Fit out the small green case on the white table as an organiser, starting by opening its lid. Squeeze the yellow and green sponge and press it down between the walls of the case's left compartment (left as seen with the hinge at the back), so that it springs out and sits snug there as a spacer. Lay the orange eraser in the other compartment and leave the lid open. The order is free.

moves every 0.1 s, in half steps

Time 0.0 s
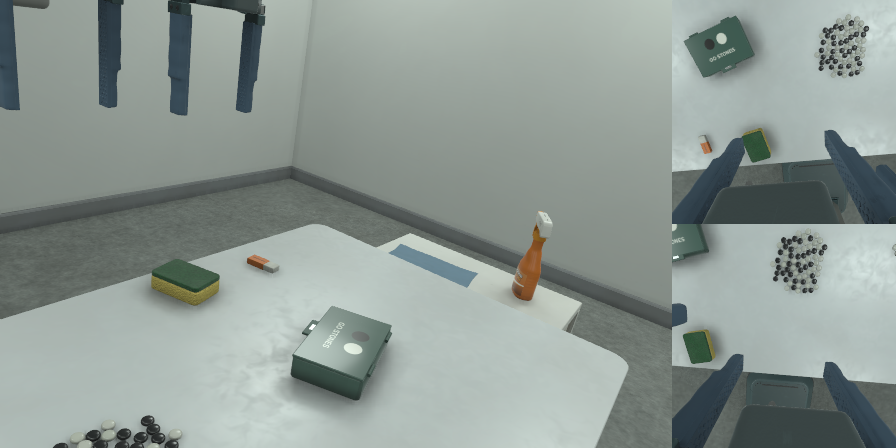C521 R439528375499600500438500421080e415465384 L470528396500600500438500422080e450465411

R498496501500500500460 L498496501
R516496507502492493500 L510496509496500495500
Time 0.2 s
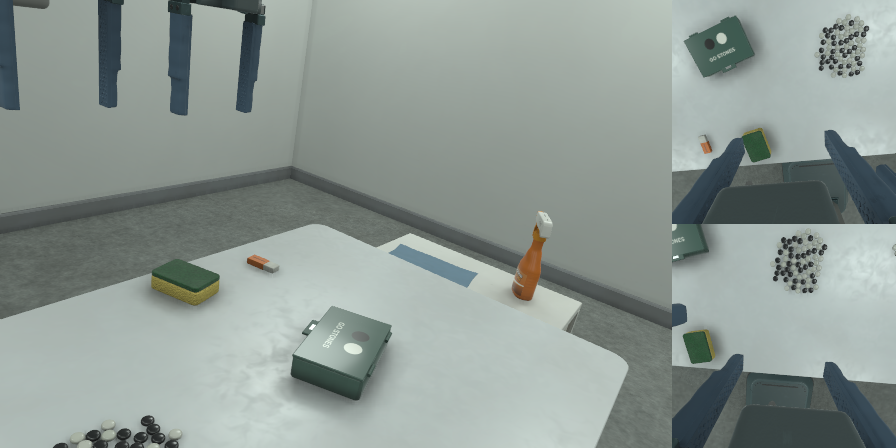C521 R439528375500600500439500421080e415465384 L470528396500600500438500422080e450465411

R545494517502480484500 L528494523491500488500
R572492526502468478500 L545492538486498482500
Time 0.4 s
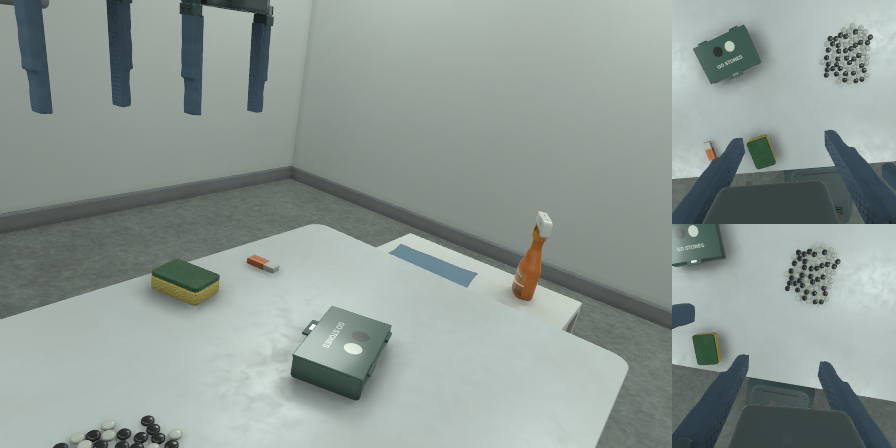C521 R446528378507600502447505415062e416465385 L474528399506600496438500421080e450465415

R594488532502458471500 L559488546482498475500
R602484535500454466500 L565484550479498474500
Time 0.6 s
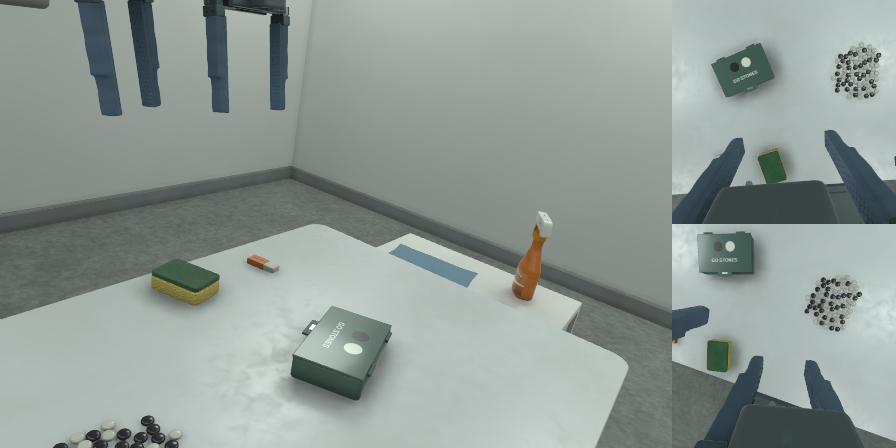C521 R457527381518598505463511408040e420465386 L481527404515598488439500421080e450465423

R604478535498454462500 L567478551478498472500
R604472535496456461500 L567474551480498471500
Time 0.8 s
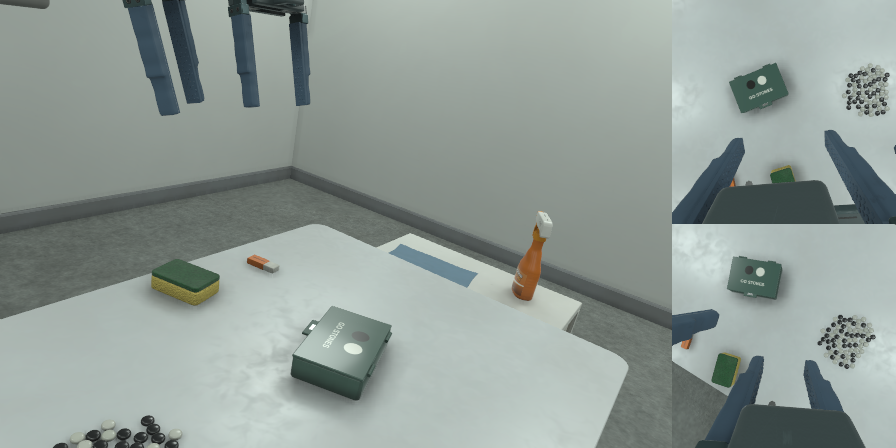C521 R468525385530595508481514403040e424465387 L489525410525595481439500420080e451465432

R604468535492458462500 L565470550480500471500
R602464535489458461500 L566466549479500474500
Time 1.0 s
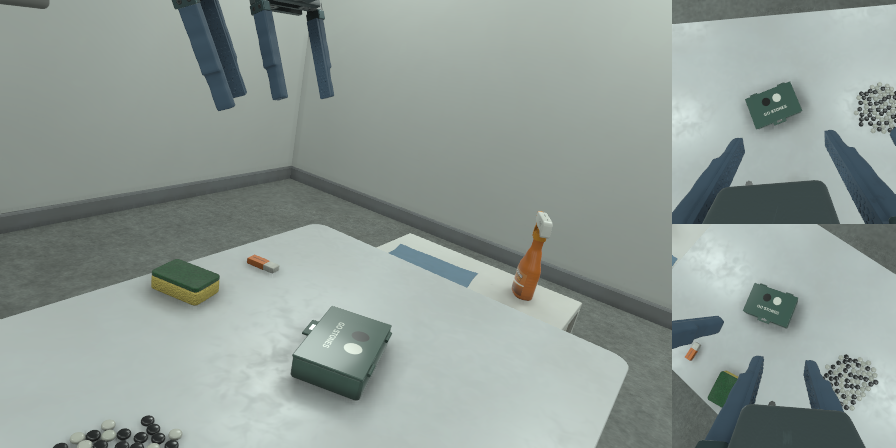C521 R480522389542590510499512401040e428465389 L496522415534590474439500421080e452465441

R603460533487458460500 L566460549479498474500
R589462530487466466500 L558462544482498475500
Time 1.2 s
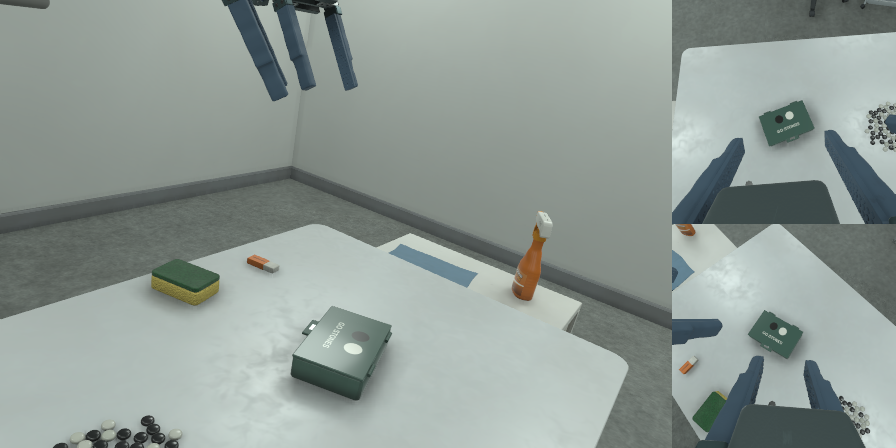C521 R491518392552584513515506401040e432465390 L504518421543584468440500420080e453465449

R567468523490476474500 L541468533486498482500
R537476513493484483500 L523478521491498488500
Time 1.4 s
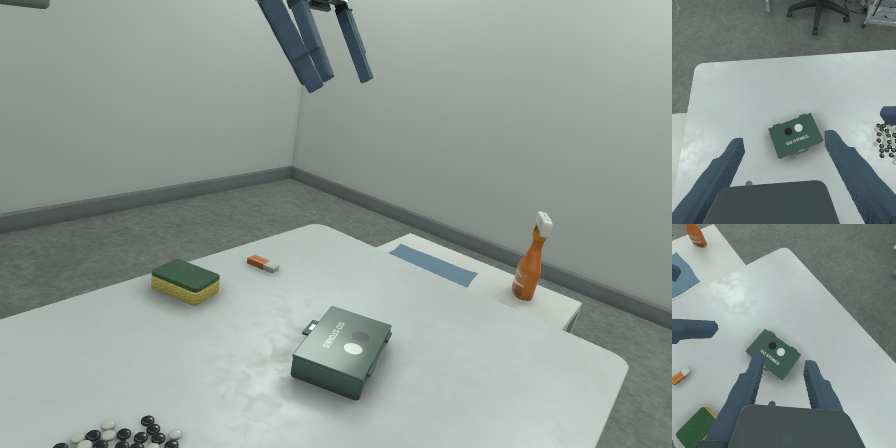C521 R498516395558580515523501403040e436465392 L508516424548580464440499420080e454465455

R512486504496494491500 L507488508
hold
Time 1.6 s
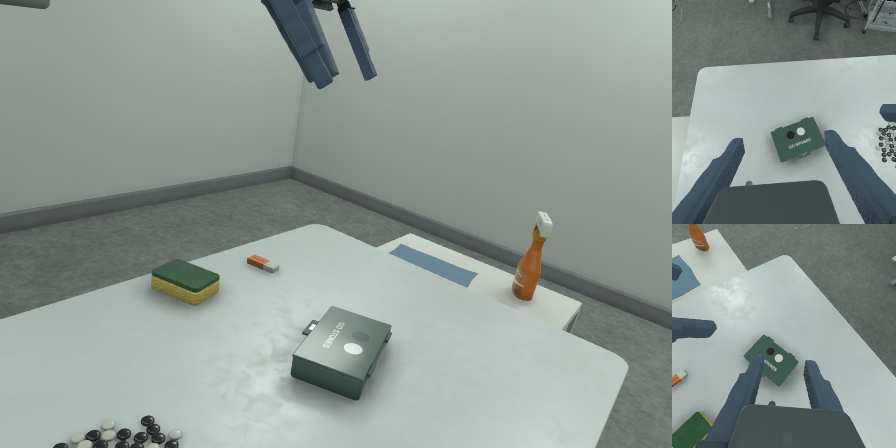C521 R499515395559579515525500403040e436465392 L509515424549579463441500420080e454465456

R496496500500500500500
hold
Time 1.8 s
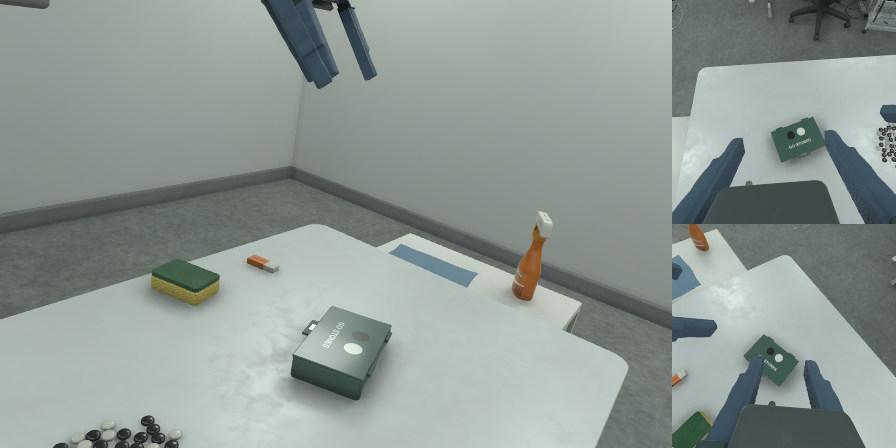C521 R498515395559579515525500403040e436465392 L509515424549579464441500420080e454465456

hold
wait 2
R498500501 L497500499
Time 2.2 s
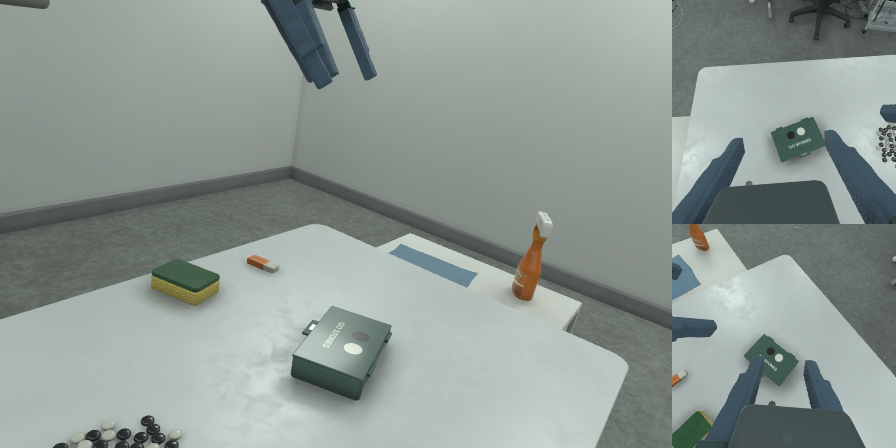C521 R498515395559579515525500403040e436465392 L509515424549579464441500420080e454465456

R498506501e500512500 L497508499e502512499
R498516501e500520500 L497516499e502520499
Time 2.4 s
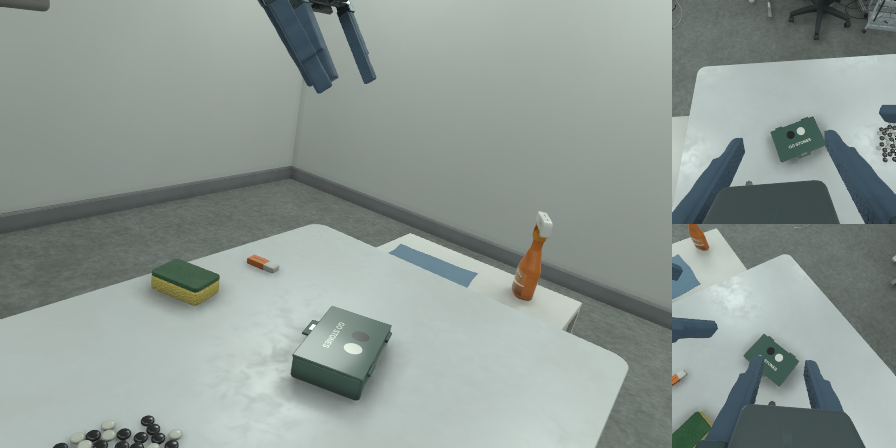C521 R499517395559579515525500403040e437466392 L509517424549579464441500420080e454466456

R496524500e500528500 L498524501e500528500
R496530500e500536500 L498530501e500536500
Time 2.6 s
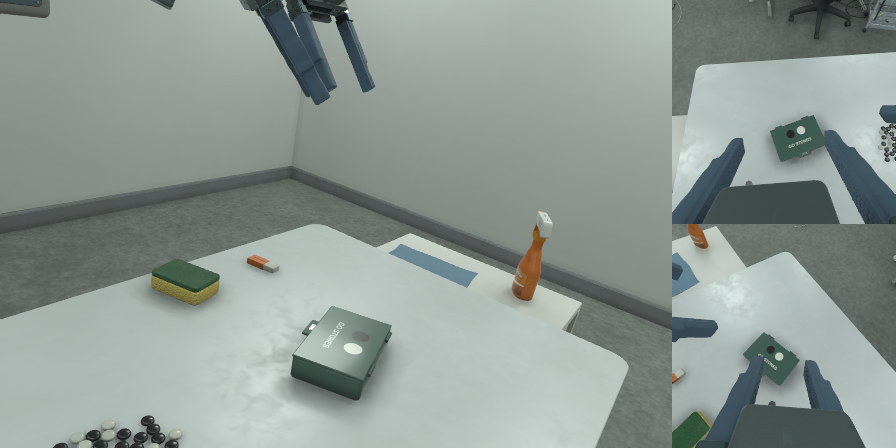C521 R498520395559579515525500403040e436469392 L509520424549579464441500420080e454469456

R497538499e502540499 L498538501e502540499
R498544501e506542500 L496544501e503542497
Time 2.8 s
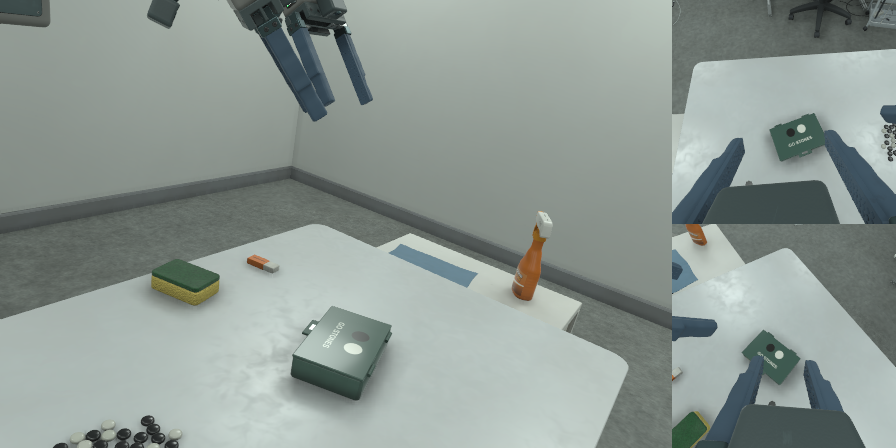C521 R498525395559579515525500403040e436473392 L509525424549579464441500420080e454473456

R498552501e509544501 L496552500e507544495
R498552501e507544502 L497552499e507544495
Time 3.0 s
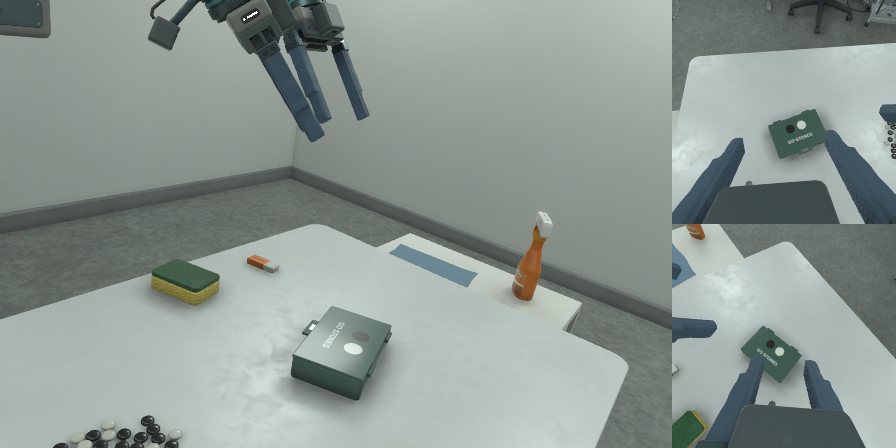C521 R499530395558580515525500403040e437479392 L508530424548580464441500420080e455479456

R498548501e504544500 L498550501e505544496
R496546500e500544500 L498546501e502544499
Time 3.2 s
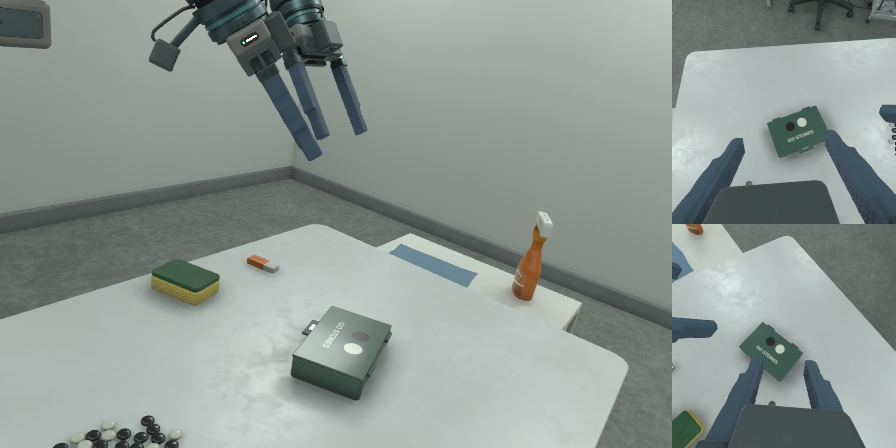C521 R499536395558580515525500403040e437484392 L509536424548580465441500420080e455484456

R496546500e502544499 L496546501e502544499
R497546499e502544499 L496546501e502544499
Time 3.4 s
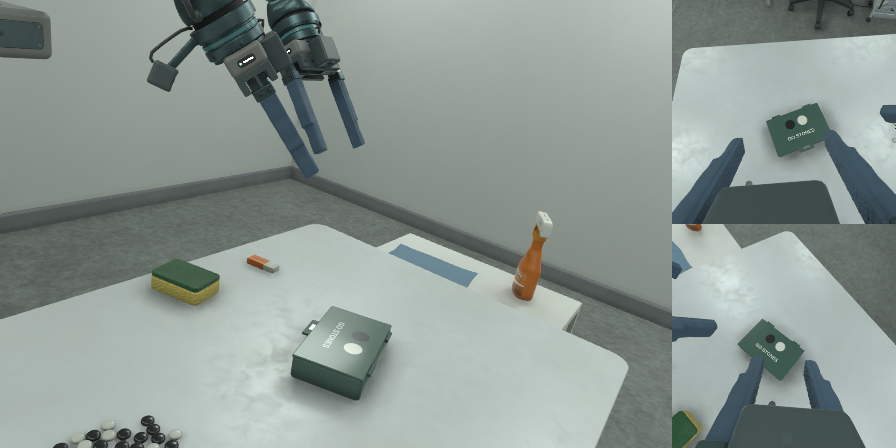C521 R498541395558580515525500403040e437489392 L508541424548580464441500420080e455489456

R498546501e502544499 L498546501e502544499
R498546501e502544499 L497546499e503544497
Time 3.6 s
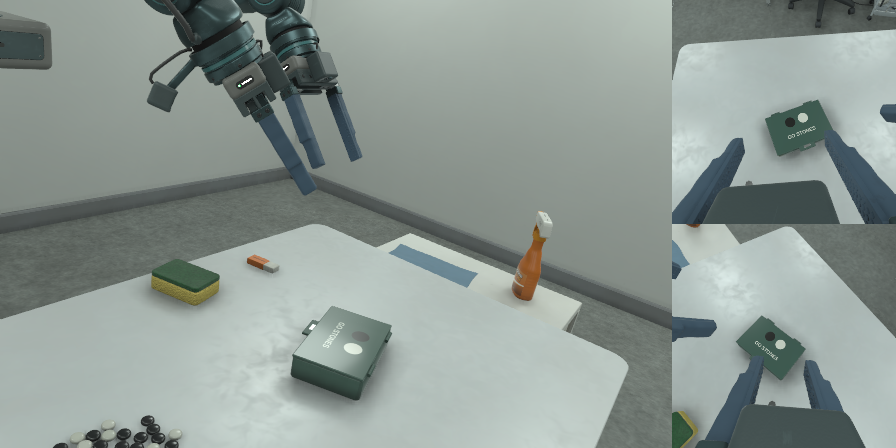C521 R498546395558580515525500403040e437494392 L509546424548580464441500420080e455494456

R498546501e502544499 L497546499e503544497
R498546501e502544499 L497546499e503544497
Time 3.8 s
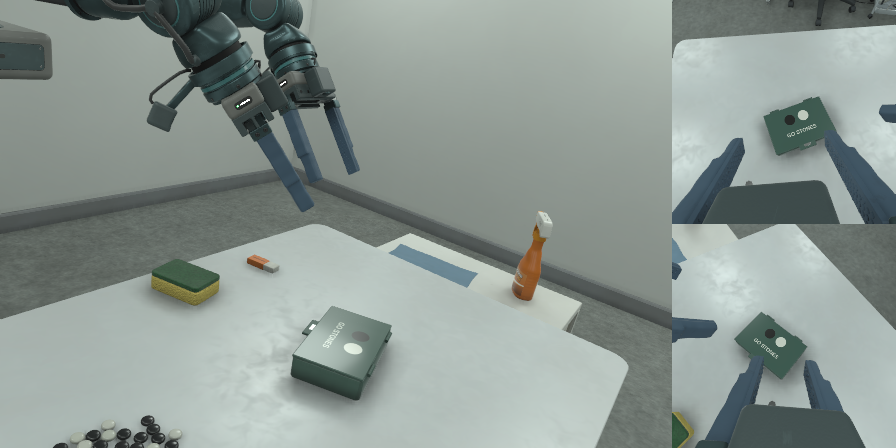C521 R499551395558580515525500403040e437499392 L509551424548580464441500420080e455499456

R497548499e502544499 L498548501e504544499
R497548499e502544499 L498548501e504544499
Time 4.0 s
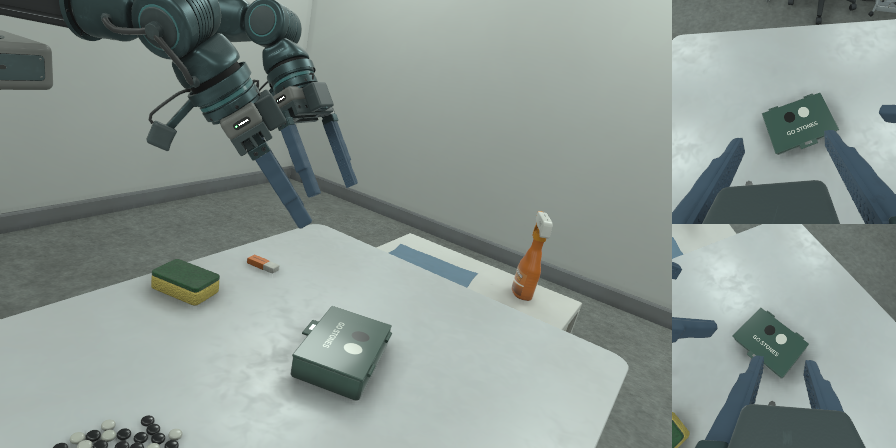C521 R499556395558580515525500403040e437504392 L509556424548580464441500420080e455504456

R497548499e502544499 L498548501e504544499
R496546501e500544500 L498548501e502544499
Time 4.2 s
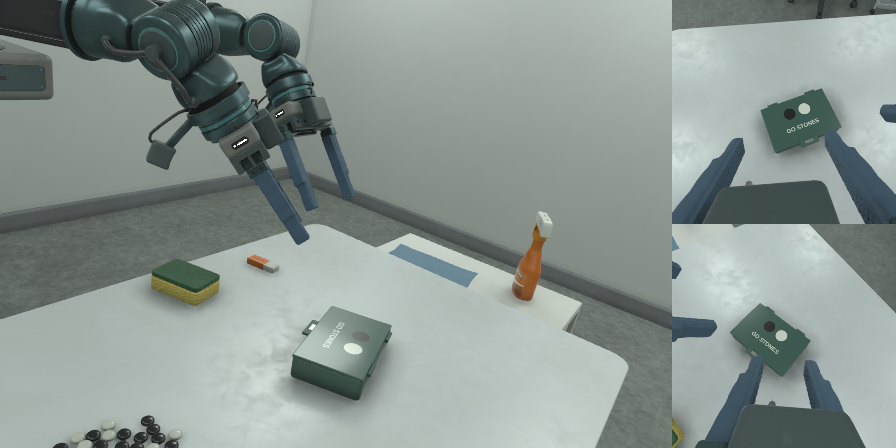C521 R498561395557581515525500403040e438509392 L509561424548580465441500420080e455509456

R496546501e500544500 L498546501e502544499
R498546501e502544499 L497546499e502544499
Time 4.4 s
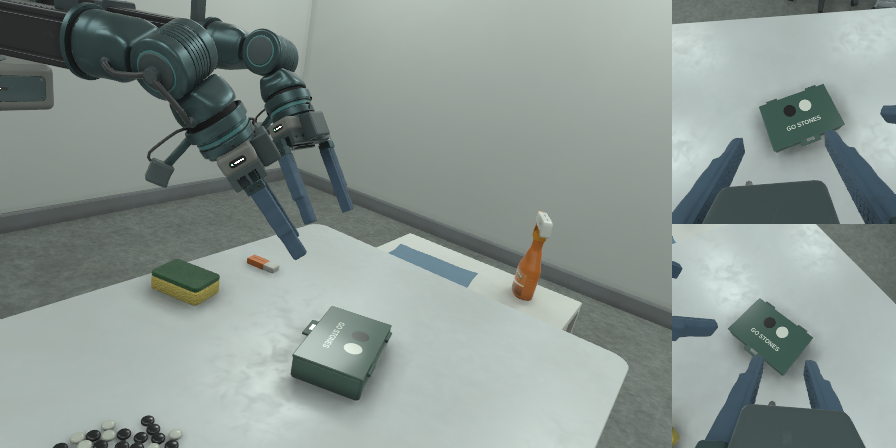C521 R498566395558580515525500403040e437514392 L509566424548580464441500420080e455514456

R498546501e502544499 L496546500e499544498
R497546499e502544499 L497548499e501544497
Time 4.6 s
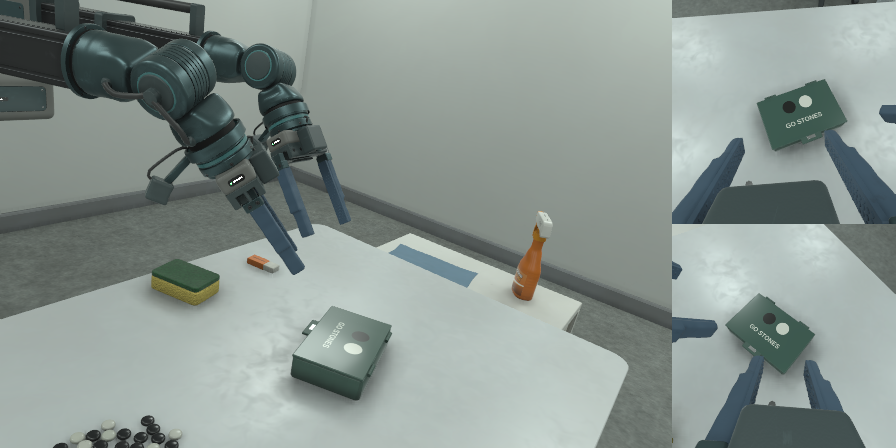C521 R498571395558580515525500403040e437519392 L508571424548580464441500420080e455519456

R497548499e502544499 L498548501e504544499
R497548499e504544499 L498548501e502544499
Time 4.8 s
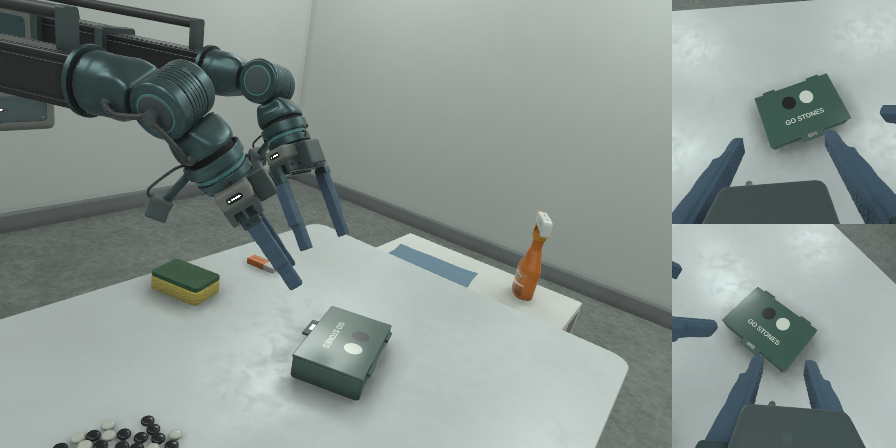C521 R498576395558580515525500403040e437524392 L509576424548580465441500420080e455524456

R498546501e502544499 L498546501e502544499
R498546501e502544499 L498546501e502544499
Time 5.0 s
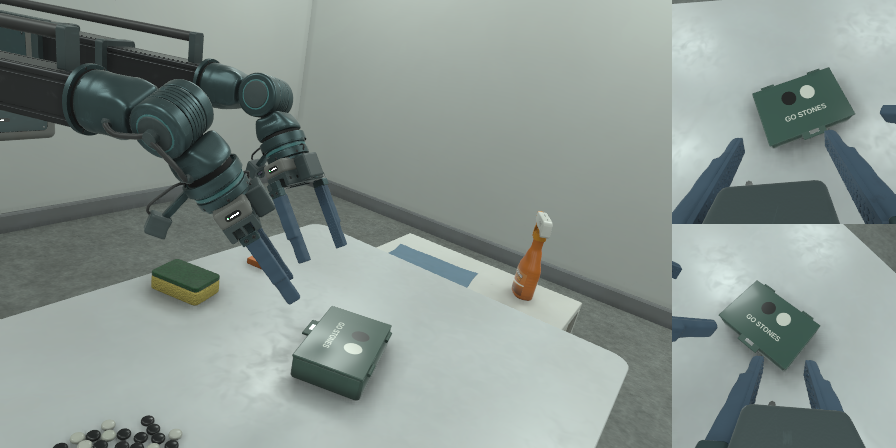C521 R498581395558580515525500403040e437529392 L509581424548580464441500420080e455529456

R498546501e502544499 L498548501e502544499
R498546501e502544499 L498546501e502544499
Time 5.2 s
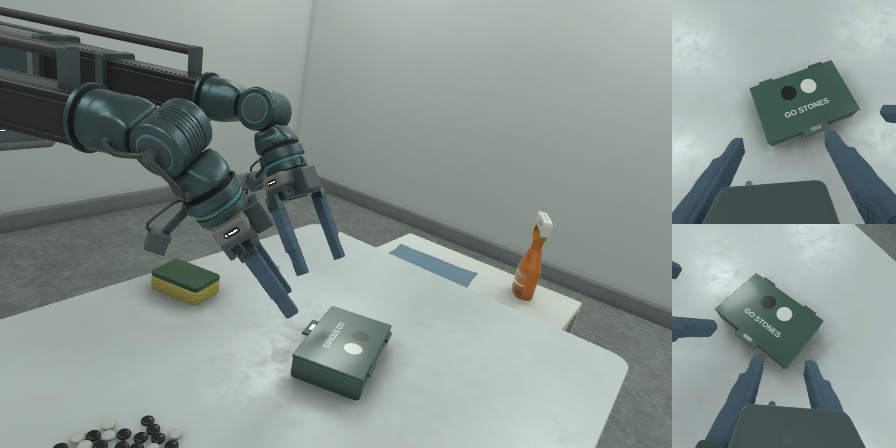C521 R498586395558580515525500403040e437534392 L509586424548580465441500420080e455534456

R498544501e500544500 L497544499e500544500
R497538499e497544499 L497538499e496544501
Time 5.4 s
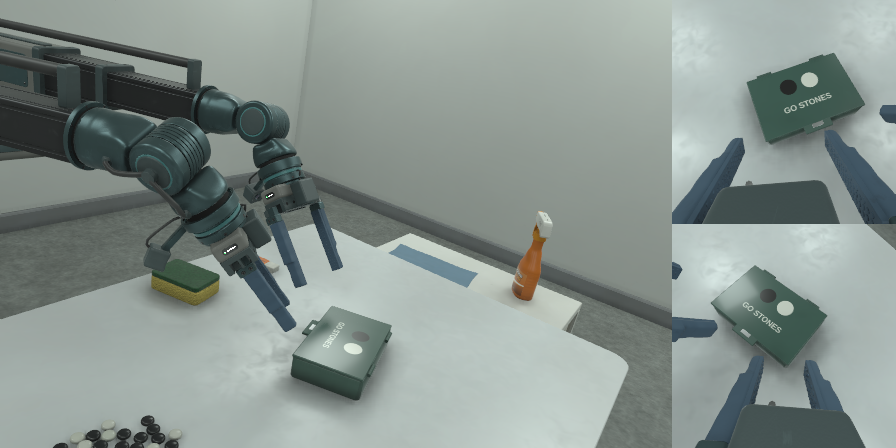C521 R498590395558580515525500403040e437539392 L509590424548580464441500420080e455539456

R497530499e495540498 L497530499e494540502
R498520501e497528499 L498520501e498528501
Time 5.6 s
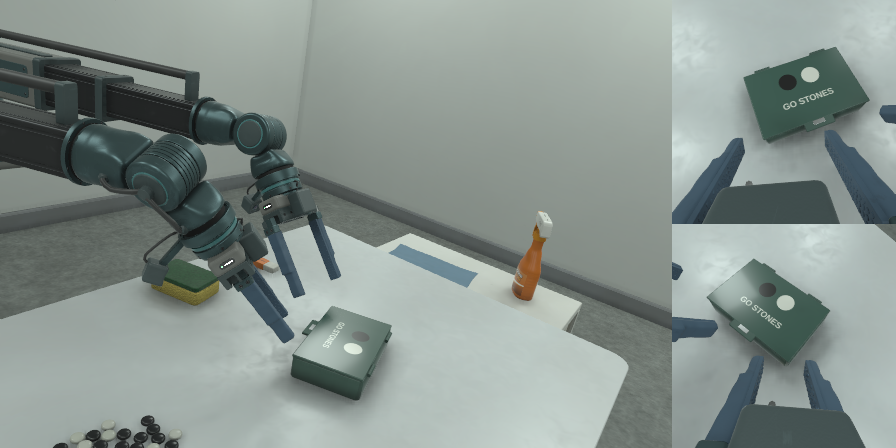C521 R498594395559579515525500403040e437543392 L509594424549579464441500420080e454543456

R498510501e500516500 L498510501e500516500
hold
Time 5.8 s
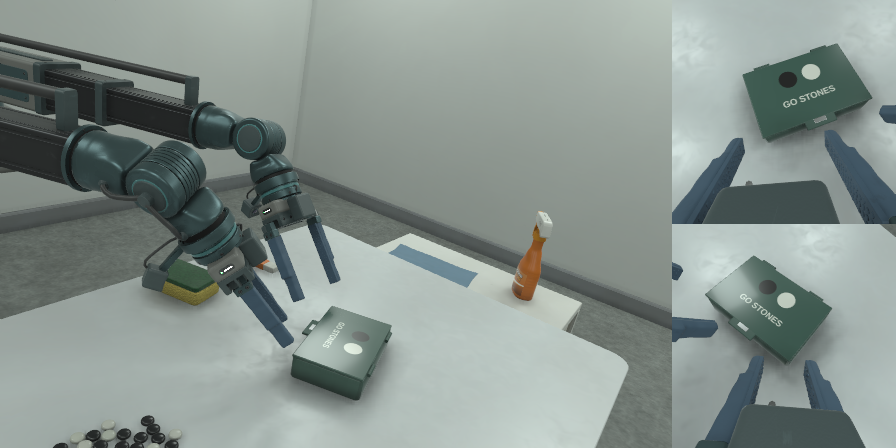C521 R498595395559579515525500403040e436545392 L509595424549579464441500420080e454545456

hold
hold
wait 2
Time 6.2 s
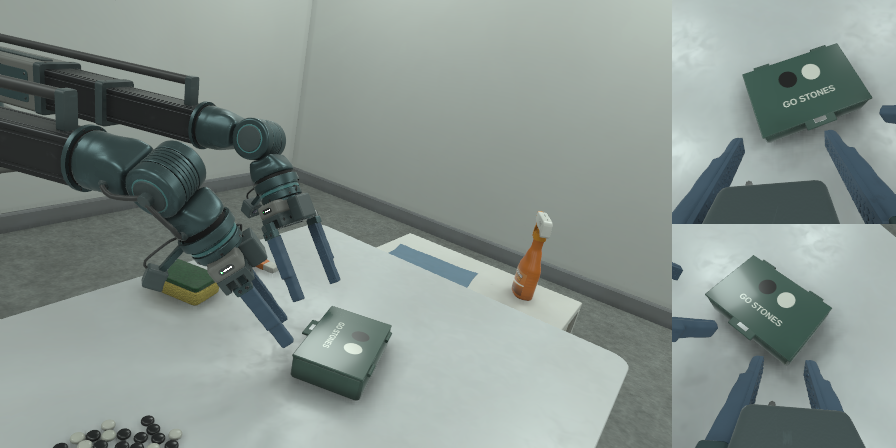C521 R498595395559579515525500403040e436545392 L509595424549579464441500420080e454545456

R497504499e500508500 L498504501e500508500
R498518501e500524500 L498520501e500524500
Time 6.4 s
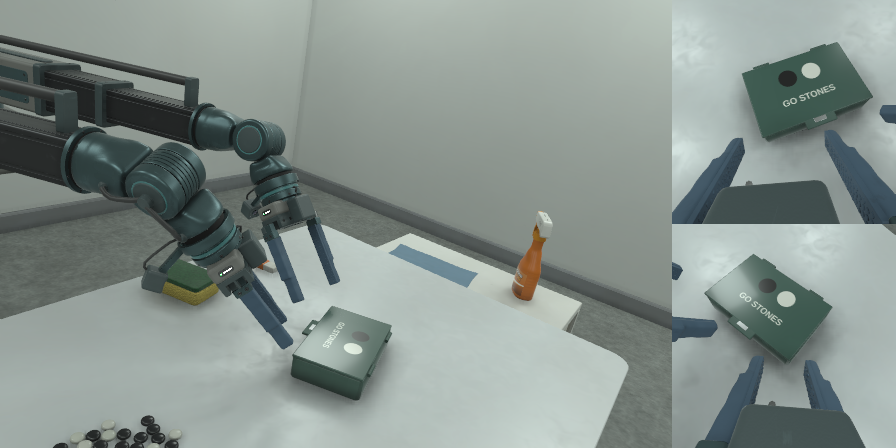C521 R498596395559579515525500403040e436546392 L508596424549579464441500420080e454546456

R498536501e502538499 L498536501e502538499
R498546501e504544500 L498544501e503544497
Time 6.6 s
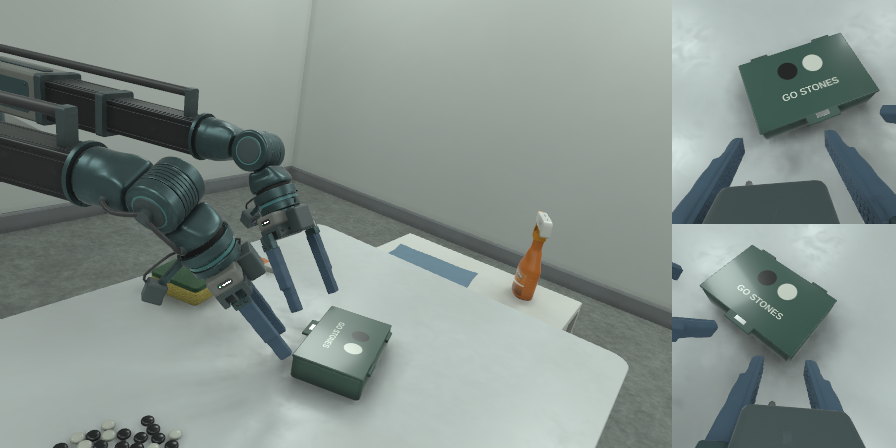C521 R498601395559579515525500403040e437550392 L508601424549579464441500420080e454550456

R497546499e504546500 L498546501e503546497
R498540501e500544500 L497540499e502544499
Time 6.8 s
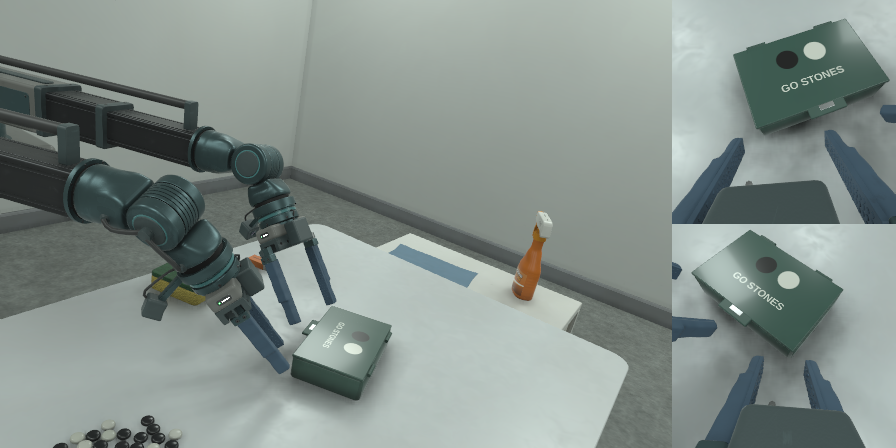C521 R498606395559580515525500403040e437555392 L509606424549580464441500420080e454555456

R498526501e497534499 L497526499e500534500
hold
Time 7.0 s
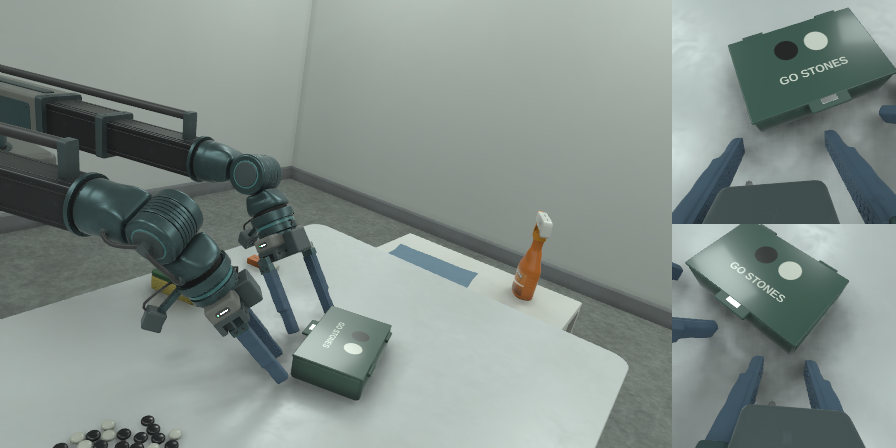C521 R498609395559579515525500403040e436559392 L508609424549579464441500420080e454559456

hold
R510492505499500498500 L511492485
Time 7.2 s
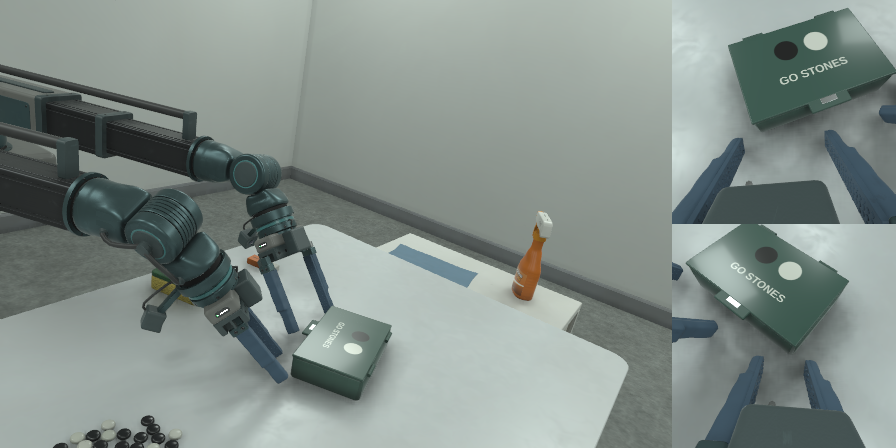C521 R499609395559579515525500403040e436559392 L509609424549579463441500420080e454559456

R523492510 L521494470499500498500
R522494513501498497500 L517494472497500499500
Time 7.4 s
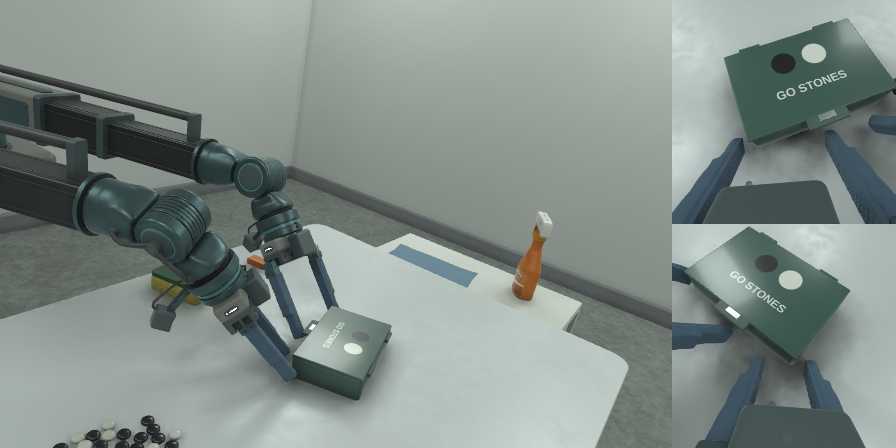C521 R502609397560579515525500403040e439559393 L511609420549579463441500420080e456559454

R511494513 L505494481496500501500
R505496513500500500500 L498494484493500503500
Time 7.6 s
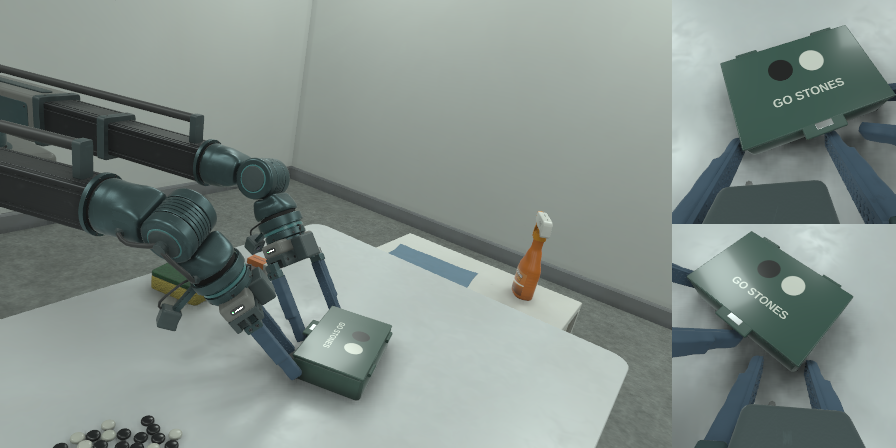C521 R503609397560579515525500403041e440559393 L512609419549579462441498419080e458559452

R504498516 L493494483491500505500
R504498520 L490492480486502508500
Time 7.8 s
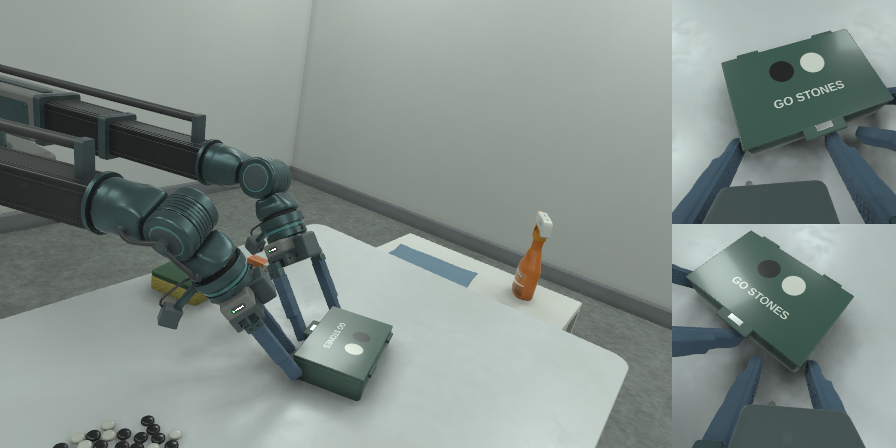C521 R503609397560579514524499403043e440559394 L512608419548578460442494419080e459559453

R505498524 L489492478483504511500
L489490478480504514500
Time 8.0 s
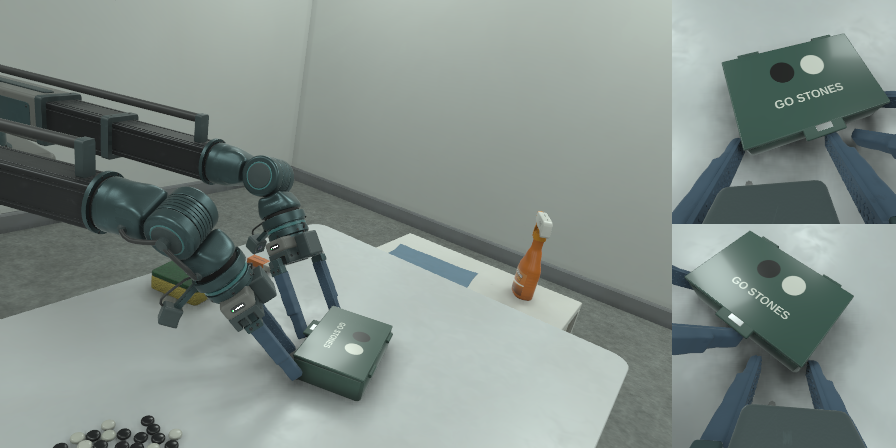C521 R503609398560579513523498403045e440559395 L512608419546577456442489419080e459559454

L489488478477504518500
R505496524504494500506 L490488480477504518500
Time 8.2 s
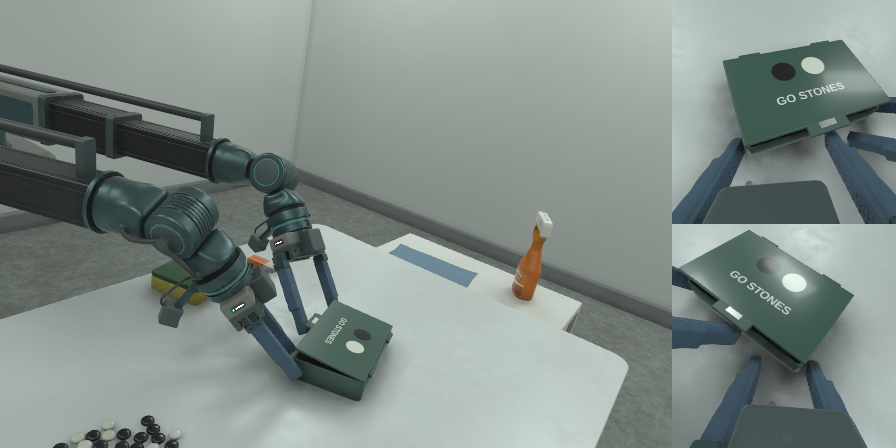C521 R503609397560579512523498403044e440559395 L512607419542576451443480420080e461559457

R505496524504494500500 L490490480481504516500
L490492480487504511500
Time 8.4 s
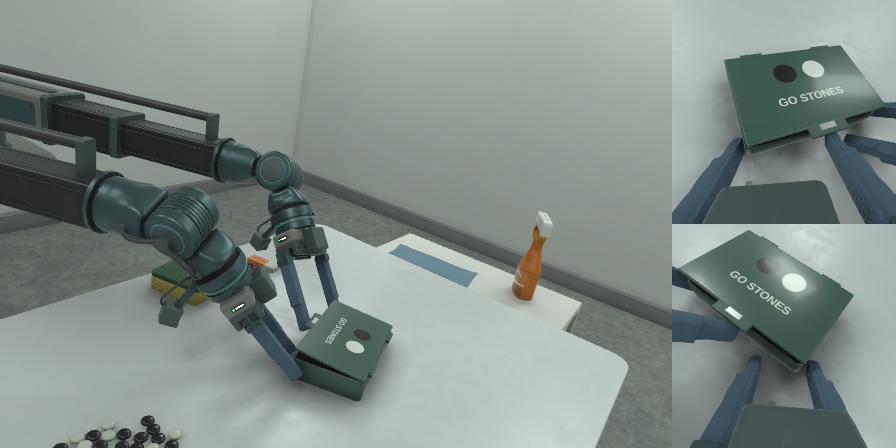C521 R503609397560579512523498403044e440559395 L512606419540575447444475421080e463559459

L490494480492506507500
R504496522
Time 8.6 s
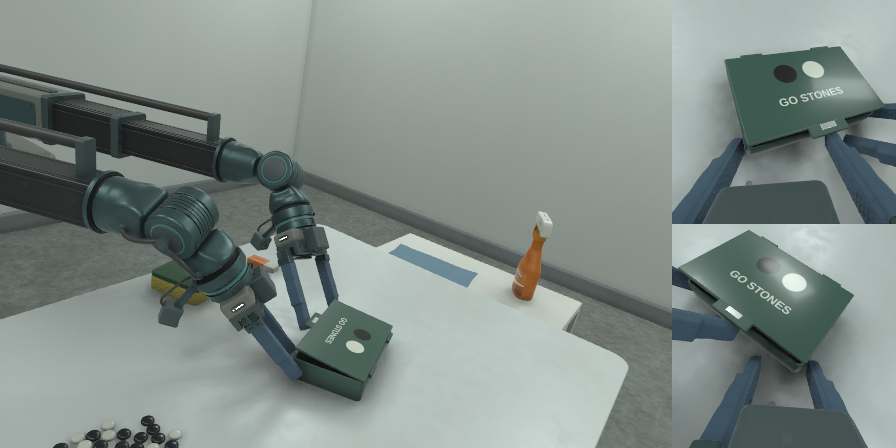C521 R503609397560579512523498403045e440559395 L512606419540575447444474421080e463559460

hold
hold
hold
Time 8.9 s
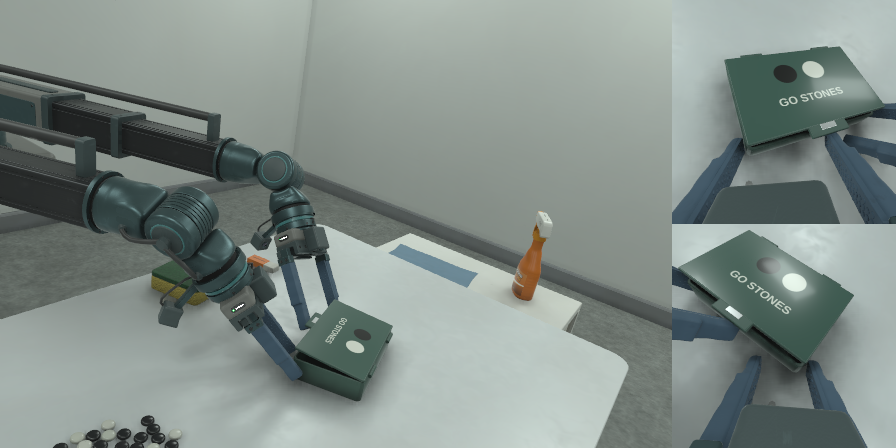C521 R503609397560579512523498403045e440559395 L512606419540575447444474421080e464559460

R503496518 L493492483489496511500
R501496513 L499488486484488513500
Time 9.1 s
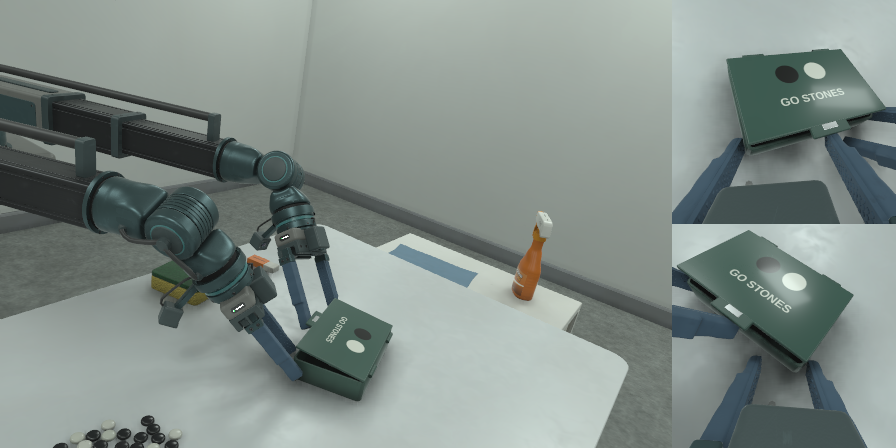C521 R503609397560579513523498403044e440559395 L512606419540574446448470420080e464559460

R497496503 L503486497485490506500
R492496495 L506480504490494495500
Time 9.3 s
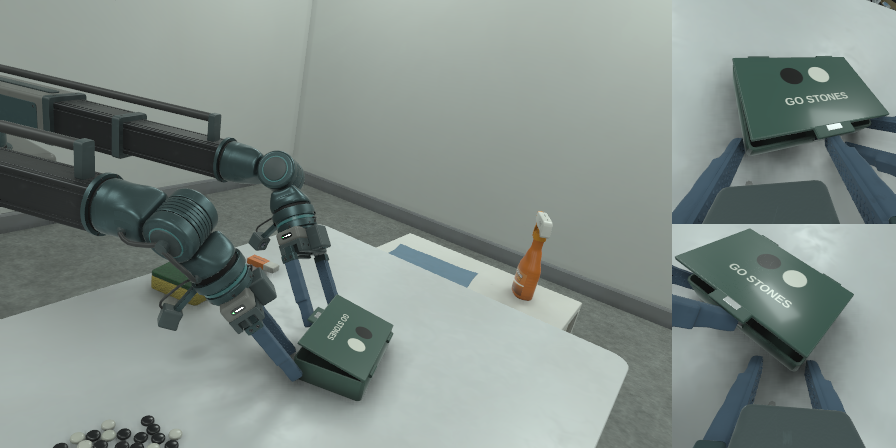C521 R503609397560579515525499403041e440559394 L513605419542572445451467420080e463559461

R484492487502498499500 L510466505494494479500
R479486478502500495500 L515452501497490465500
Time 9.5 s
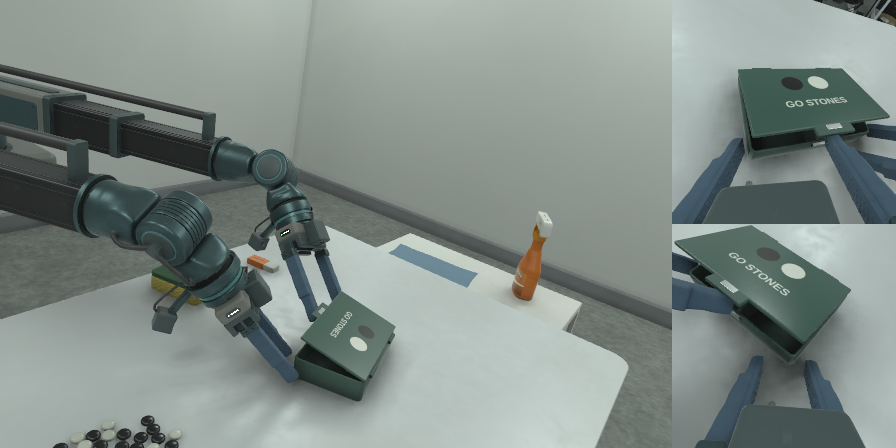C521 R501608395561578515525500403040e439559392 L515601419550567445450471419080e461559462

R475478475503500490500 L521440494498490456500
R476474471503500486500 L529432491499490453500
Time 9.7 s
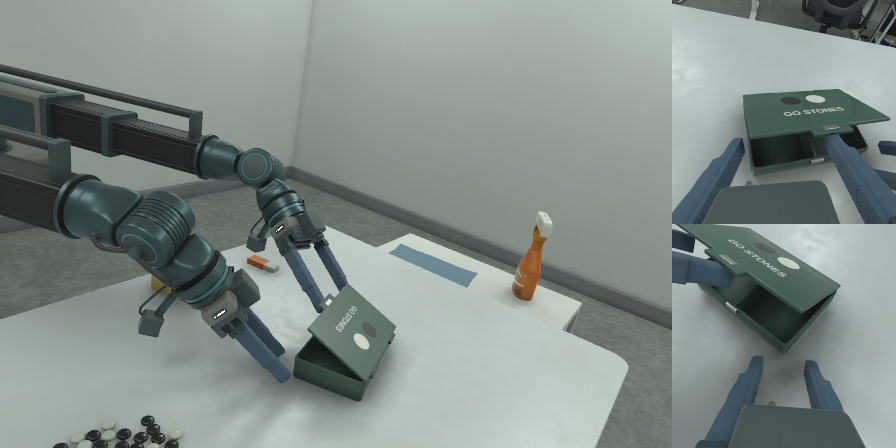C521 R499606392564575516525500403040e435559390 L518595418562557447448479417080e456559461

R476474473503500486500 L540432487498492456500
R479476478503500486500 L548436481498494462500
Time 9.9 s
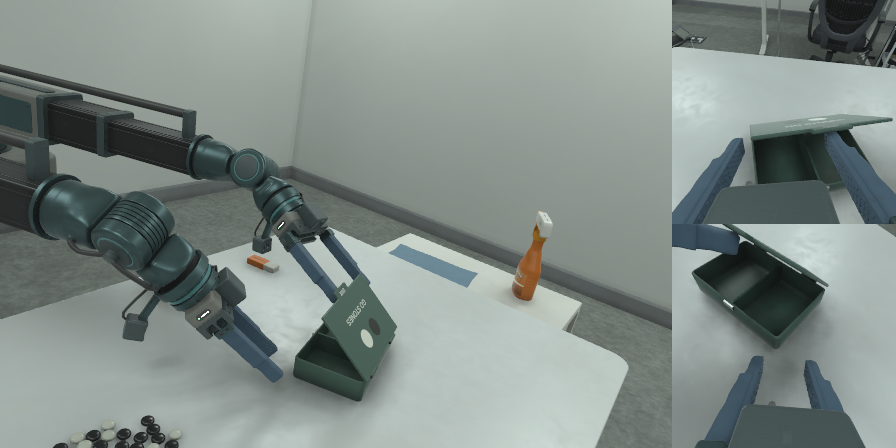C521 R496604390568572517525500403040e430559387 L522588417572547448448487416080e453559459

R485480482503500490500 L557446480500496468500
R489486489502500493500 L558456479501498474500
